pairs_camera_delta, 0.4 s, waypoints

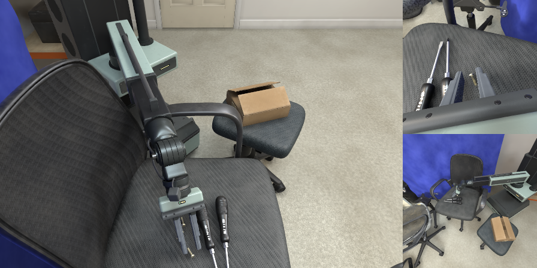R -28 296 691, 20 97 11, -95 22 -22, 26. Camera 1251, 0 -70 -72

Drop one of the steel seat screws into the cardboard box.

position x=+4 y=+25 z=+5 rotation rx=+7.6 ry=-1.4 rz=+2.1
